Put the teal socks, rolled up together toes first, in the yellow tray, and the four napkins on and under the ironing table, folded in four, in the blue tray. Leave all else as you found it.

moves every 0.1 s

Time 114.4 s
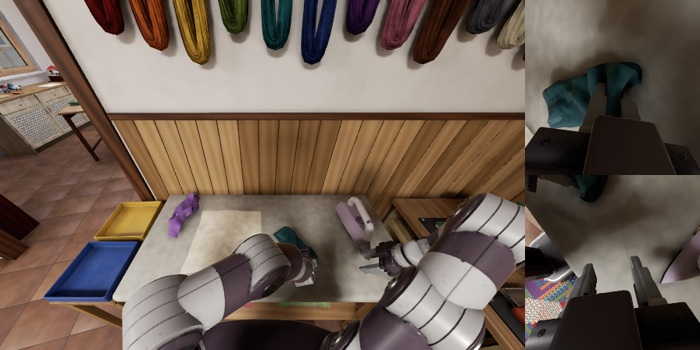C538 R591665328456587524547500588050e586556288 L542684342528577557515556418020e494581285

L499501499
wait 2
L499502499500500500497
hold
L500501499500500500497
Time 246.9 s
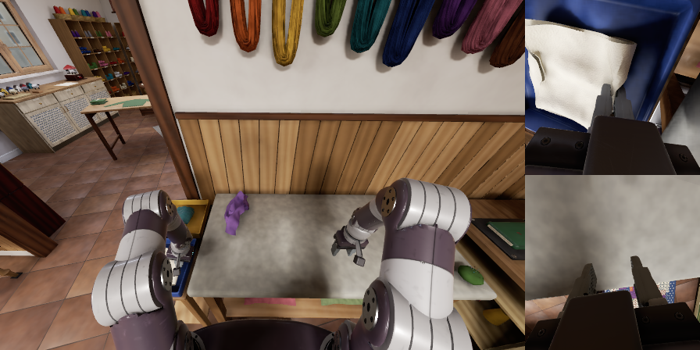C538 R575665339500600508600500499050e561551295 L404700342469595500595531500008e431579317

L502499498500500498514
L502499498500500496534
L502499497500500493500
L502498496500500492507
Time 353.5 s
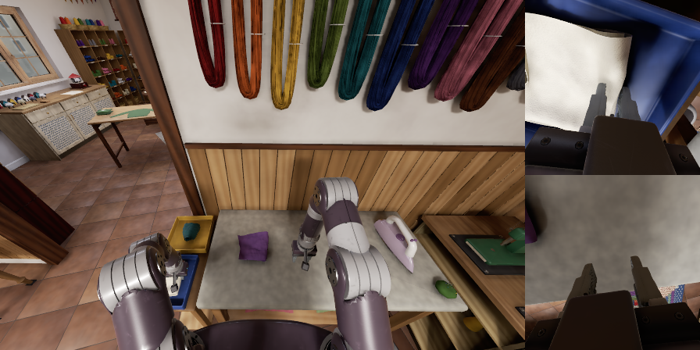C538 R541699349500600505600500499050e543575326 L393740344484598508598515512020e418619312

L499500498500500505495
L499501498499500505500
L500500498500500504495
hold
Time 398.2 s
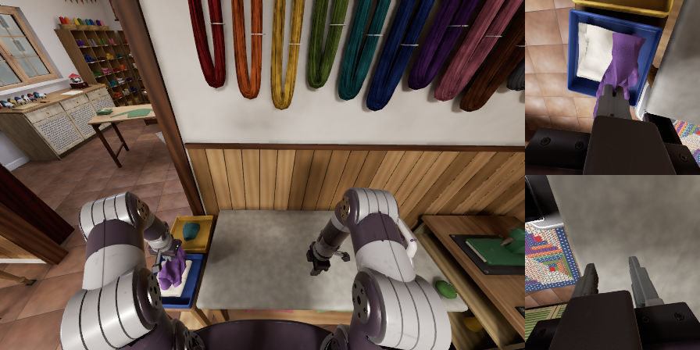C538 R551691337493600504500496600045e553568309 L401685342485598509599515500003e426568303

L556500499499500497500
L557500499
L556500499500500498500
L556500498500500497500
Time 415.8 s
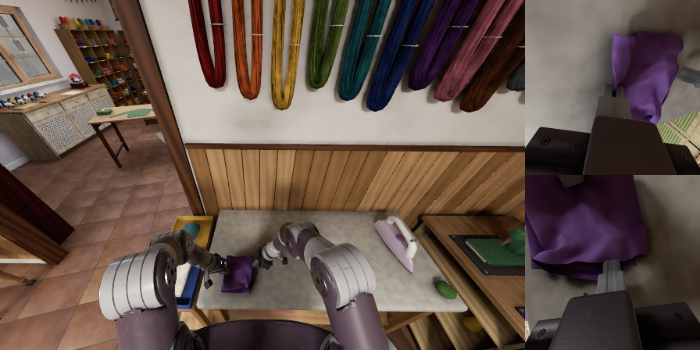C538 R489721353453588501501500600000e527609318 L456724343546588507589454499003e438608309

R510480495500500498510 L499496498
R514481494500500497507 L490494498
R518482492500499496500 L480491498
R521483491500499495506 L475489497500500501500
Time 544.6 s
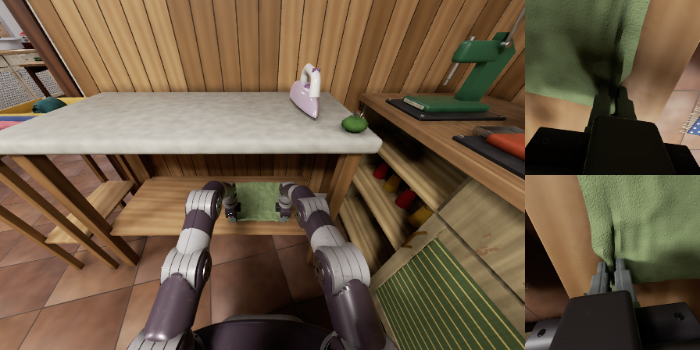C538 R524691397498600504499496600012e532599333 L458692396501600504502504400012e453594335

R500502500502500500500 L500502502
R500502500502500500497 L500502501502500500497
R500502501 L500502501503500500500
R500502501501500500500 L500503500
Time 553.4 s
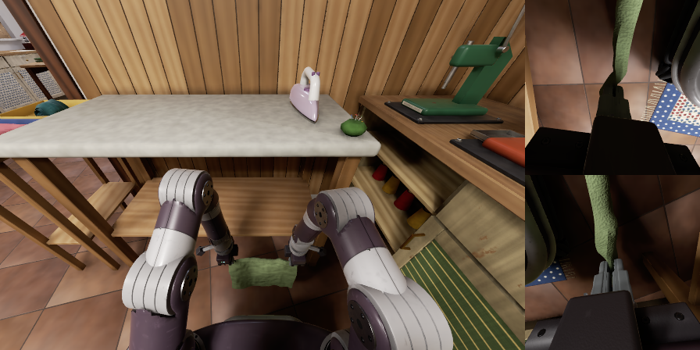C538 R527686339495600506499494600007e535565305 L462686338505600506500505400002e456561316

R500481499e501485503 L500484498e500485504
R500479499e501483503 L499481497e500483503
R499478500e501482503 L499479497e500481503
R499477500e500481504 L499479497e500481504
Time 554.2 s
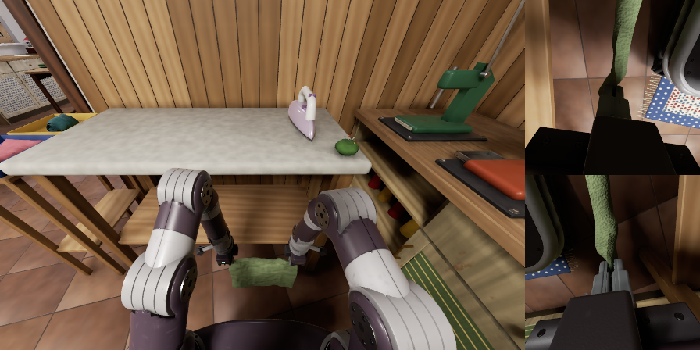C538 R527685339495600506499494600007e535564304 L462685338505600506501506400002e456560315

R500479499e500482505 L499480497e500482505
R499479500e500482505 L499481497e500483505
R499481499e500484506 L499483497e500485506
R500479499e501482505 L499482497e500484505
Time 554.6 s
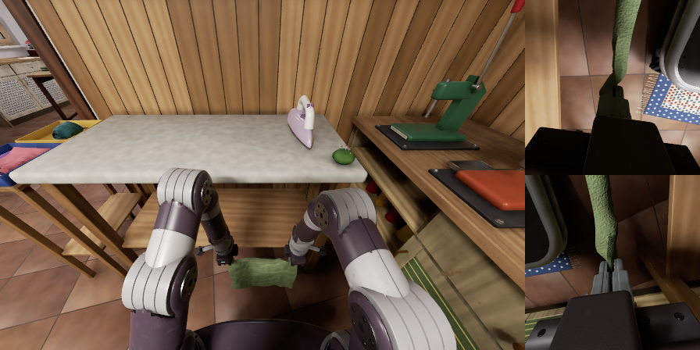C538 R527685338495600506499494600007e535563304 L462685338505600506500506400002e456559315

R500480499e501483505 L499483498e500484505
R500481499e501484505 L499483498e500485505
R500480499e501483504 L499481497e500483505
R500479499e501483505 L499481497e500483505
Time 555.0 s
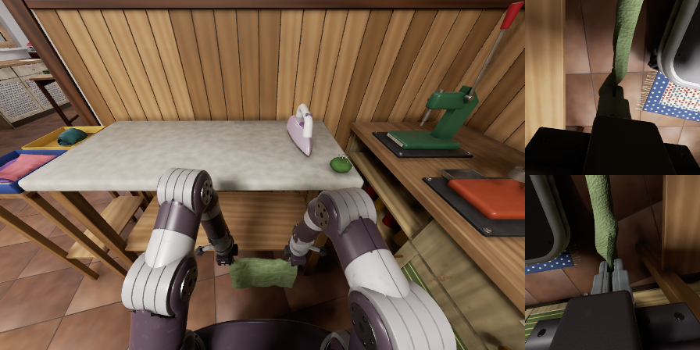C538 R527685338495600506499494600007e535564304 L462685338505600506501506400002e456560315

R499480500e500483506 L499483497e500484506
R499480499e500483505 L499482497e500484505
R500479499e501482505 L499481497e500483505
R500480499e501483506 L499482497e500484506
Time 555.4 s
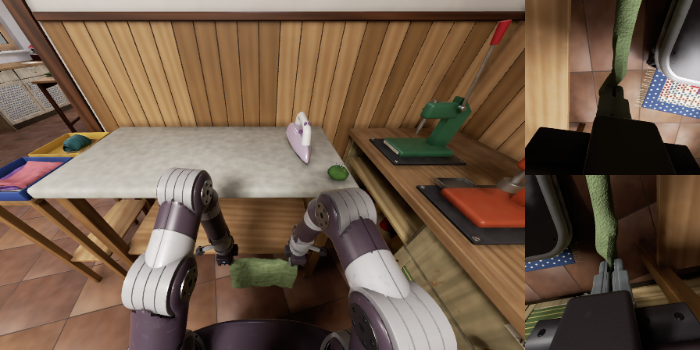C538 R527685338495600506499494600007e535564304 L462685338505600506501506400002e456560315

R500479499e501483505 L499482497e500483505
R499479499e501482505 L499481496e500483505
R499478499e500482505 L499480496e500482505
R500480499e500483506 L498482497500500500500e500484506
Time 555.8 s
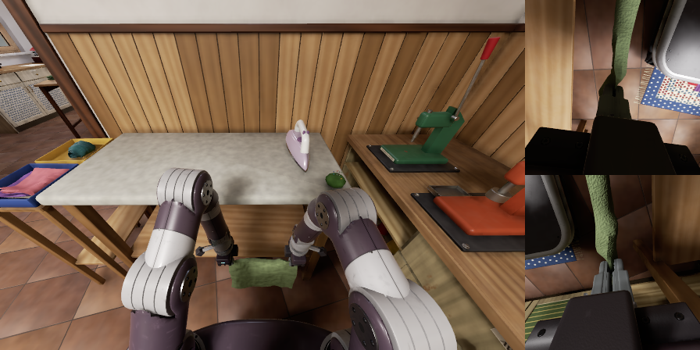C538 R527685338495600506499494600007e535564304 L462685337505600506500506400002e456560315

R500479499e501482505 L498482497e499484506
R500480499e501483506 L499482497e500484506
R499479499e500483506 L499482497e500484506
R499479499e500483505 L499482497e499484505
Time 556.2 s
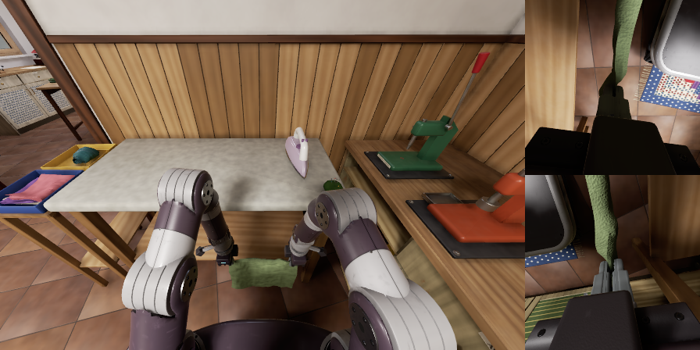C538 R527685338495600506499494600007e535564304 L462685337504600505501505400002e456560315

R500480499e501484505 L499482497e499484505
R500481499e501485506 L499483496e499485506
R500481499e500484507 L499483496e499485506
R499480498e500483506 L499482497e499484505
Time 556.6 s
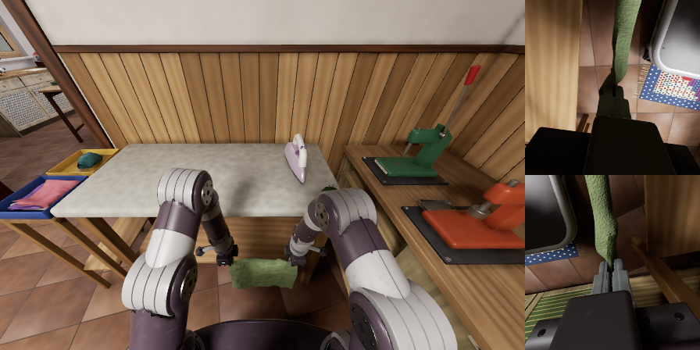C538 R527685338495600506499494600007e535564303 L462685337505600505500505400002e456560314

R499480499e501484505 L499483497e499485506
R499480499e501484505 L498483497e499485506
R500481499e501484506 L498483497e499485506
R500481499e501484506 L499482496e499484506
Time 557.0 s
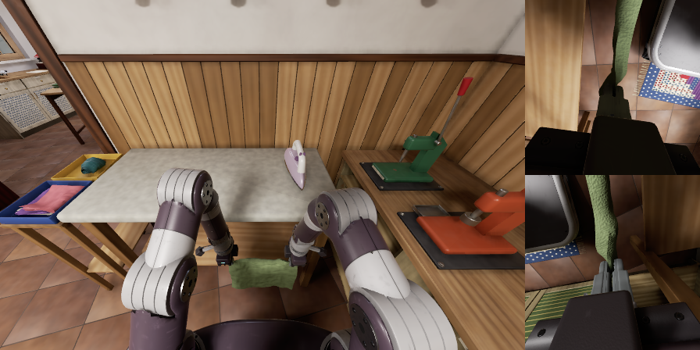C538 R527685338495600506499494600007e535564303 L462685337505600505501505400002e456560314

R500479499e501483506 L499482496e500484506
R499479499e500483506 L499483496e499485506
R499481499e500485507 L499484497e499486506
R500484498e500487508 L499486497e499488507
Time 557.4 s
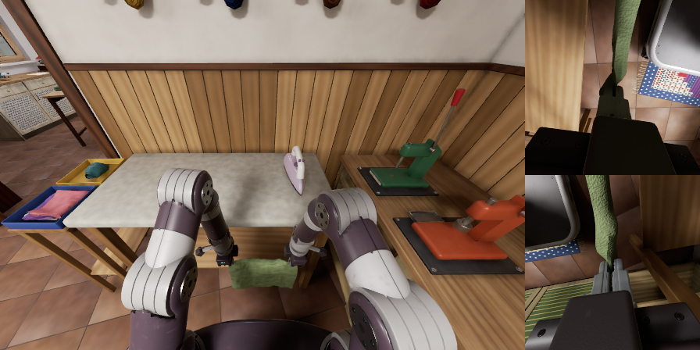C538 R527685338495600506499494600007e534564303 L462685337505600505500505400002e456560314

R500487498e500490509 L498490496e499491508
R499490499e500493508 L498493496e499494508
R499494499e500497507 L499496496e499498507
R500497499
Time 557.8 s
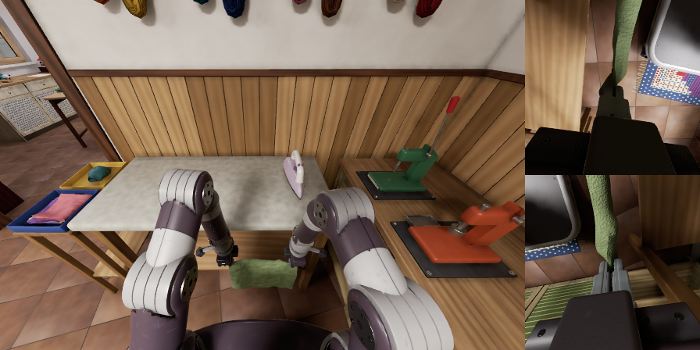C538 R527686338495600506499494600007e534565304 L462686337505600505501505400002e456561315

Re501503505 L498502495e500503506
Le499503507
hold
hold
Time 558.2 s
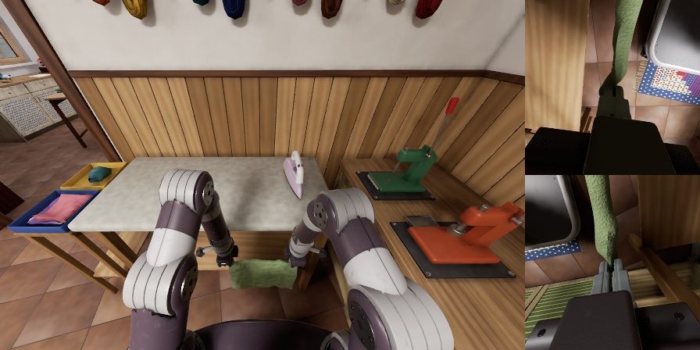C538 R527686338495600506499494600007e534565304 L462687337505600505500505400002e456561315

hold
R499500498
R499499498 L499502496
R499495499e500498506 L499498496e500500505
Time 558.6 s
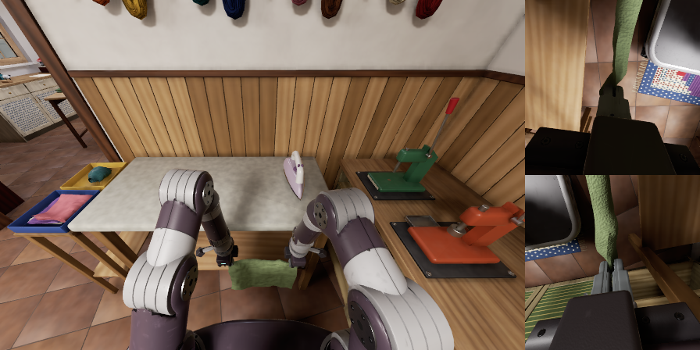C538 R527686338495600506499494600007e534565304 L462686337505600505500505400002e456561315

R500489499e501493506 L499493495e500494505
R500484499e501489505 L498487495e499490505
R499481498e501486503 L498483496e499486504
R499480499e501485504 L499483496e499486505
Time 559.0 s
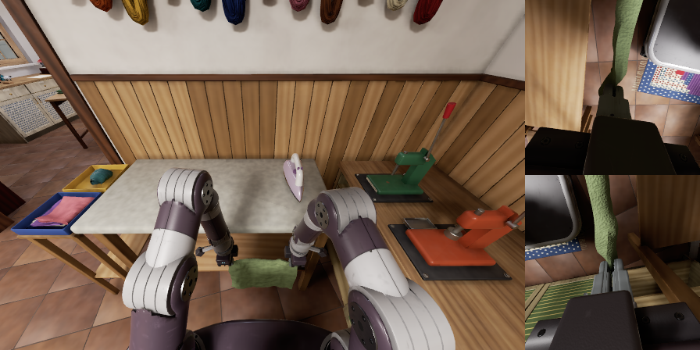C538 R527685338495600506499494600007e534564303 L462685337505600505500505400002e456560314

R500480499e501485505 L499484495e499486506
R500482499e501485506 L499485496e499487506
R499483499e500487507 L498485496e499488506
R499484498e500488507 L498486496e499488507
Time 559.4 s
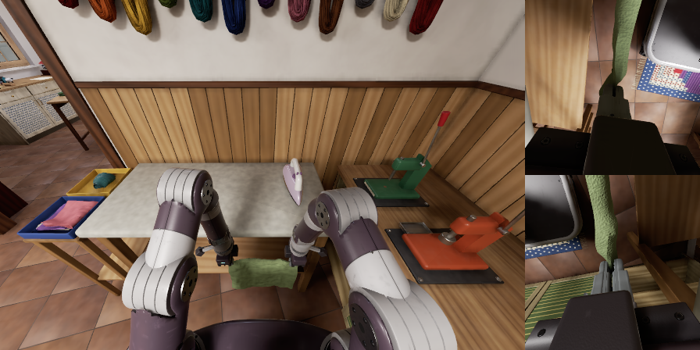C538 R527684338495600506499494600007e534564303 L462685337504600505500505400002e456560314

R499482498e501486506 L499485496e499487507
R500481499e501485506 L499485496e499487507
R500482499e501486507 L498485496e499487506
R499483499e501486507 L498485496e499487506
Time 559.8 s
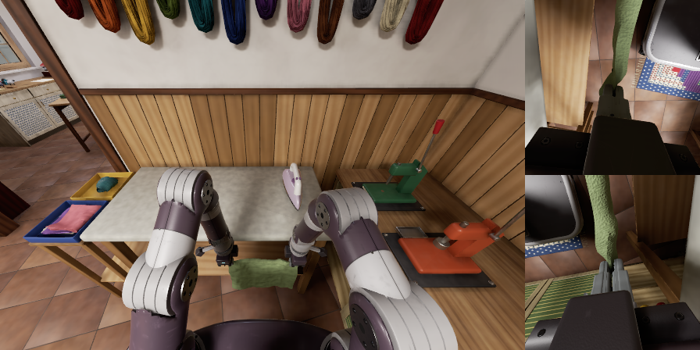C538 R527684338495600506499494600007e535564303 L462685337504600505500505400002e456560314

R499482498e500486506 L499485496e499487506
R499483498e501487507 L499486495e500488507
R499482499e501486506 L498485495e499487507
R499481499e501485507 L498484496e499486507
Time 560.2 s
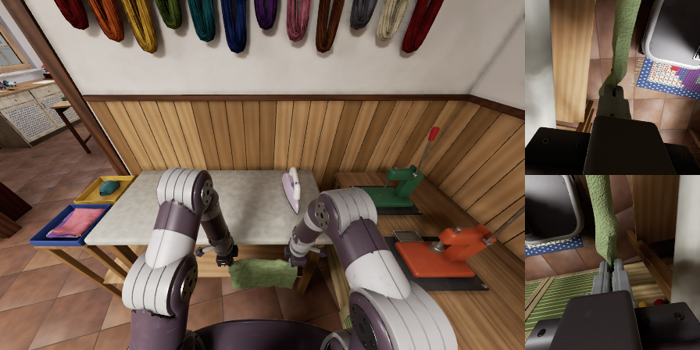C538 R527684337495600506499494600007e534564302 L462685337504600505500505400002e456560314

R500481498e501485507 L498485496e499487507
R500483498e501487507 L499486495e499488507
R499482499e501486506 L499484495e499487506
R499482499e500486507 L498485496e499487507
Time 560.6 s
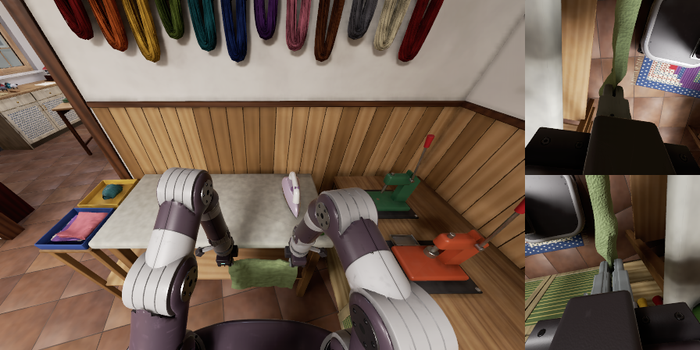C538 R527684337495600506499494600007e534564302 L462685337504600505500505400002e456559313

R499482498e501486507 L498486496e499488507
R499482498e501486507 L498486495e499488507
R500482499e501486507 L499485495e499487507
R500482499e501486508 L499485495e499487507
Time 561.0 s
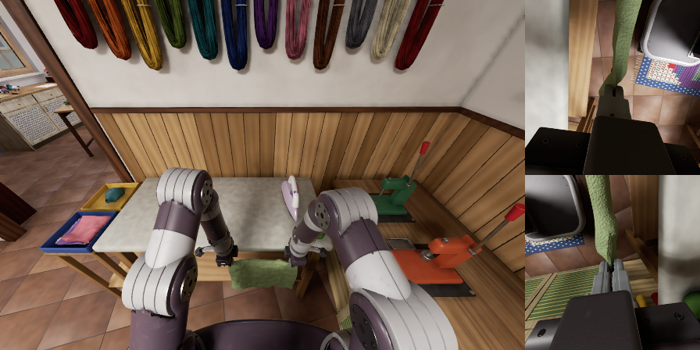C538 R527684337495600506499494600007e534563302 L462685337504600505500505400002e456559313

R499482498e501486507 L498485495e499488507
R499483498e500487507 L498486496e499488507
R499485499e500489509 L498489495e499491508
R499490498e500493510 L498494495e500495510
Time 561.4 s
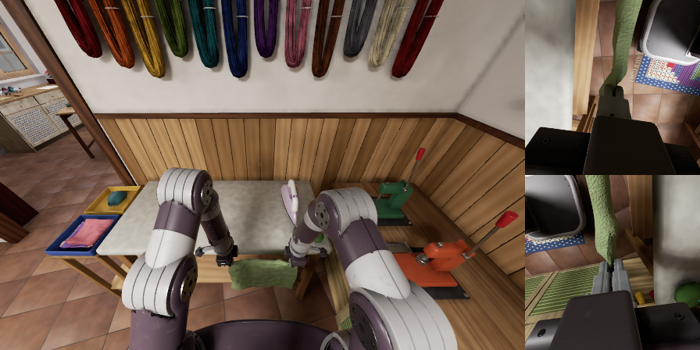C538 R527685337495600506499494600007e534564303 L462685337504600505500505400002e456560314

Re500499509
Re500503508 Le500504508
hold
hold
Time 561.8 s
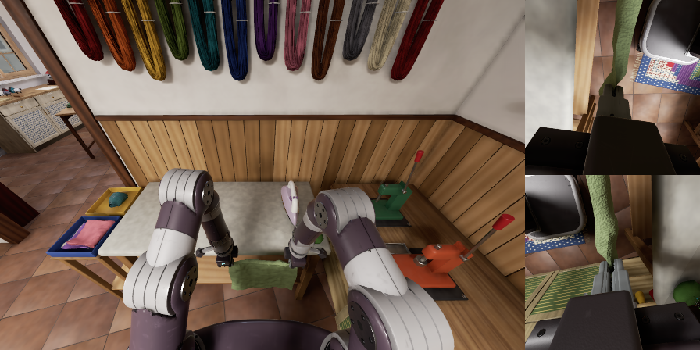C538 R527686337495600506499494600007e534564303 L462686337504600505500505400002e456561314

L499503494
hold
hold
L498504495 B500503500
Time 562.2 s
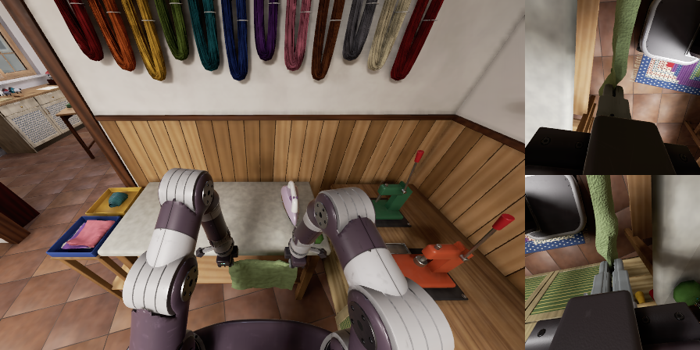C538 R527686337495600506499494600007e534564303 L462686337504600505500505400002e457560314

B501510500
B502518500
R497500499500500500500 B502526500
B503534500
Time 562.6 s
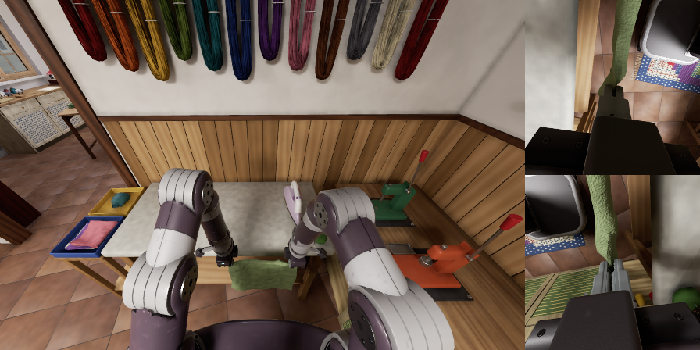C538 R527686337495600506499494600007e533564303 L461686337504600505500505400002e455560313

B504541501
B505547501
B505553501
B506558500
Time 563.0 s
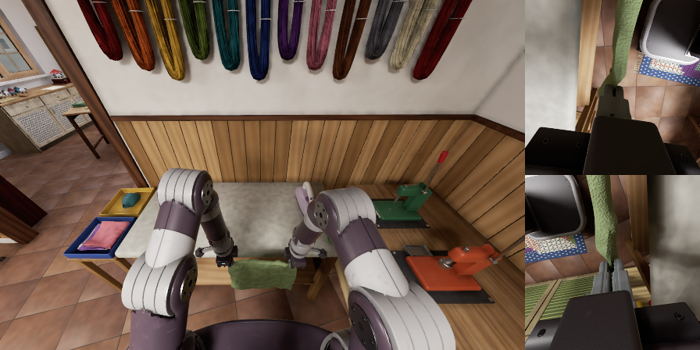C538 R527686336495600506499494600007e534564301 L461686336504600505501505400002e456560312

L497504492 B507563500
B507566501
L498505493 B507568501
B507570500
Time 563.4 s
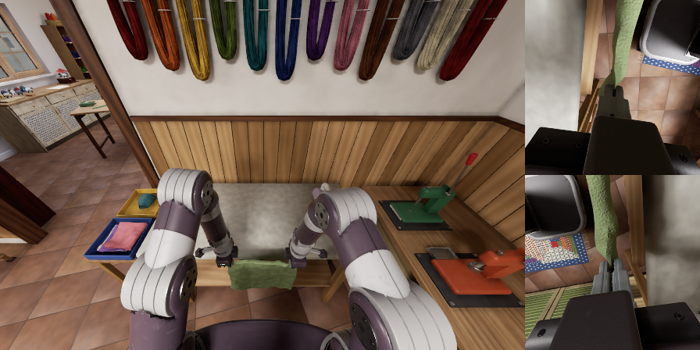C538 R528686336495600506499494600007e535564301 L462686335505600505501505400002e457560312

B507572500
B506571501
B506569501
B506568501
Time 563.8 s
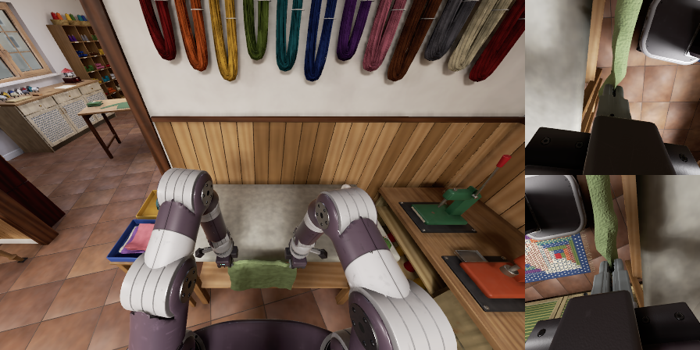C538 R528686336495600506499494600007e535564301 L462686335505600505500505400002e457560312

B506565501
B505561501
B504556501
L508503502 B504550500
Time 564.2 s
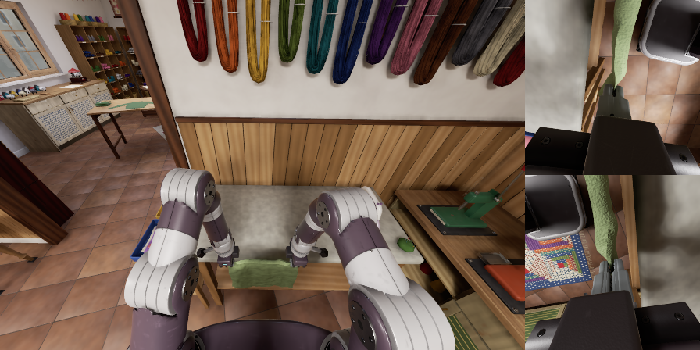C538 R531685339495600506499494600007e541564306 L465686337505600506501506400002e463561317

L506500502 B504543500
B503536500
L501498499501500500500 B502530500
L501498499 B502523500
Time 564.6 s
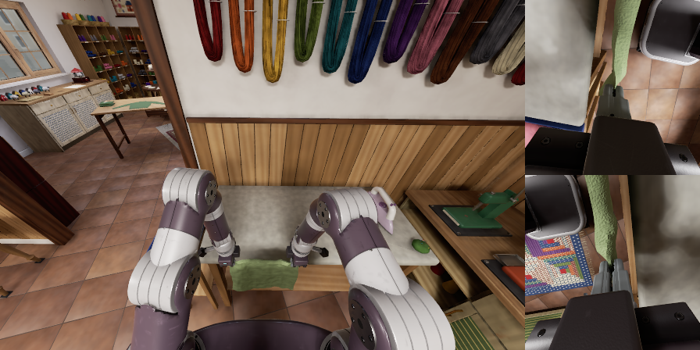C538 R531685338495600506499494600007e538564304 L465686337505600505500505400002e460560315

B502515501
hold
B507503500
L503500499 B520507499
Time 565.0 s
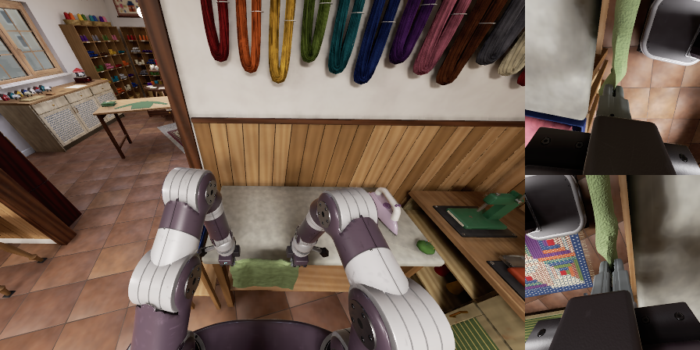C538 R531685339495600506499494600007e540564306 L466686338505600506500506400002e462560317

B535513499
B545517499
B549519499
B547519499
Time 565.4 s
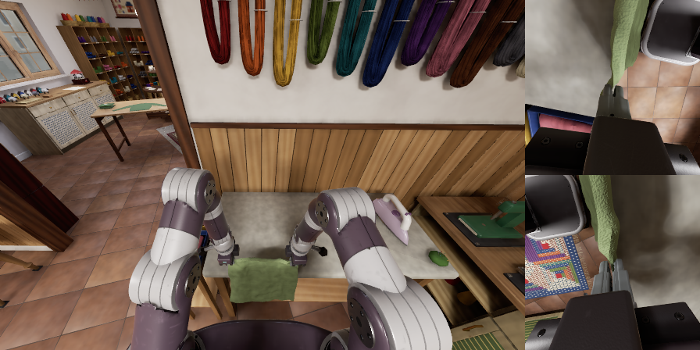C538 R530686339495600506499494600007e539565305 L464686339505600506501505400002e461561316

B540516499
B527510500
B512504500
hold
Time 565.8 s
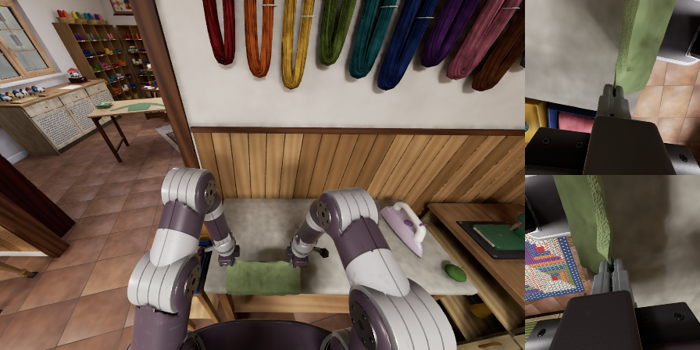C538 R531685337495600506499494600007e540564302 L465686337505600505500505400002e462560313

hold
hold
hold
hold
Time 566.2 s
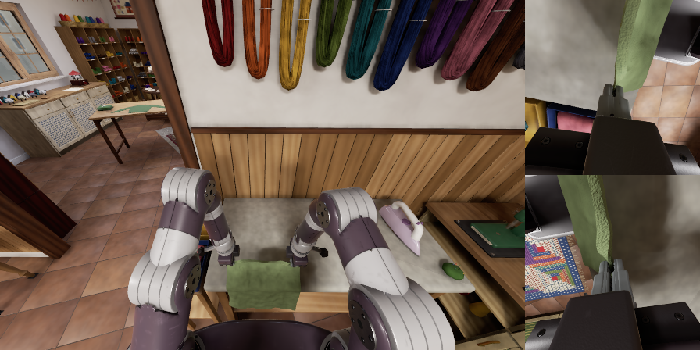C538 R530685339495600506499494600007e538564306 L464686339505600506500506400002e461560317

hold
hold
hold
hold
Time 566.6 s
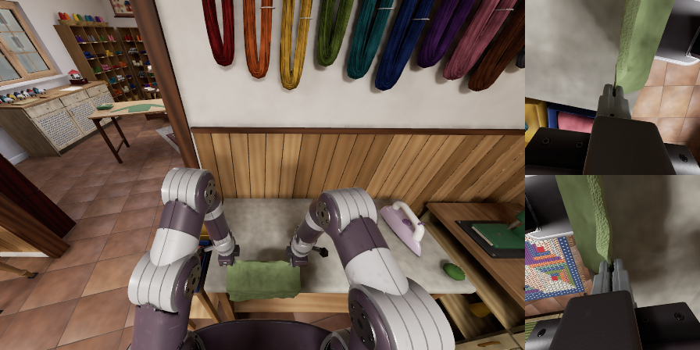C538 R530685338495600506499494600007e539564305 L465686338505600506500506400002e461560316

hold
hold
hold
L501501498
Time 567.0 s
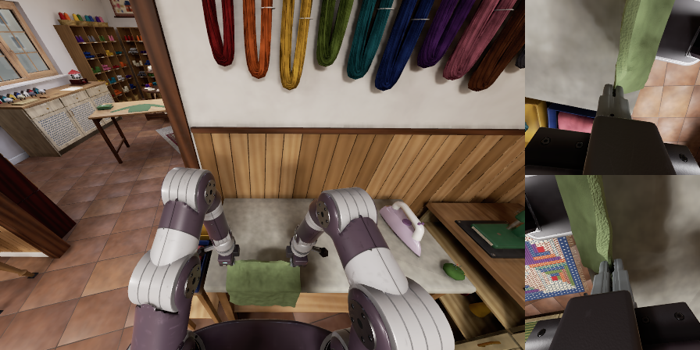C538 R530685338495600506499494600007e539564305 L465686338505600506500506400002e461560316

hold
hold
hold
hold
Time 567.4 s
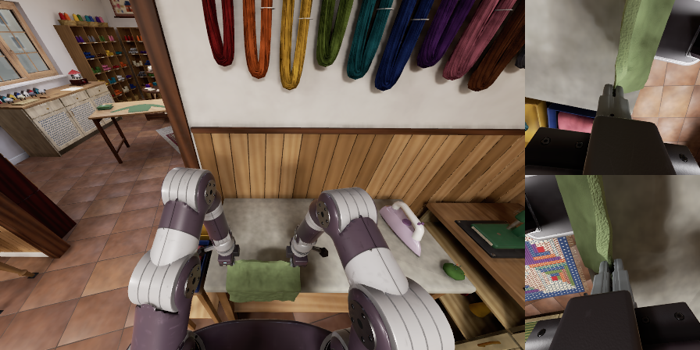C538 R530685338495600506499494600007e539564305 L464686338505600506500506400002e461560316

hold
hold
hold
hold
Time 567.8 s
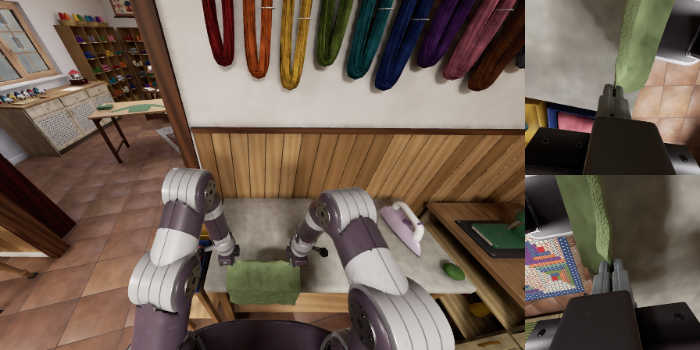C538 R530685338495600506499494600007e539564305 L464686338505600506500506400002e461560316

hold
hold
hold
hold
